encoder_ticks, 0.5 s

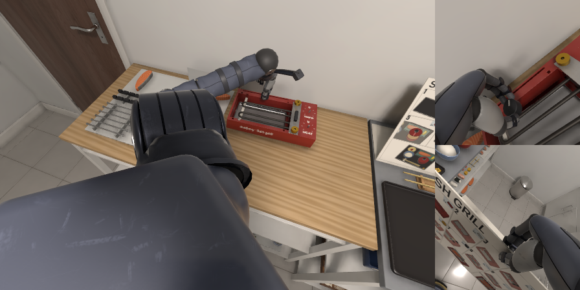R joints -4 124 7 125 93 -68 85, 416 -375 334, -16 14 -98, 73 -65 -21, 0, tips 15 39 124, 21 54 125, 4 50 126, -13 46 121, -27 50 109. L joints -9 52 19 101 28 -77 46, 440 591 112, -1 0 -100, -66 -75 0, 24, tips 16 -25 124, 24 -64 125, 6 -64 125, -10 -43 56, -22 -41 51. Torso joints 796. Base. Head 73 56. Camera 72 68 646, 17 53 -83, 95 -30 0
2000,3461,2125,3475,3109,1272,3015,0,15,39,124,21,54,125,4,50,126,-13,46,121,-27,50,109,1946,2644,2268,3196,2361,1169,2570,24,16,-25,124,24,-64,125,6,-64,125,-10,-43,56,-22,-41,51,796,0,0,2048,2873,2686

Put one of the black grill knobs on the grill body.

2001,3460,2125,3474,3111,1272,3013,0,14,54,118,20,45,122,4,45,123,-12,43,120,-27,49,109,2344,2517,1961,3051,2135,947,2797,9,17,-45,118,22,-56,122,6,-54,121,-10,-43,56,-21,-41,51,796,0,0,2048,2872,2685
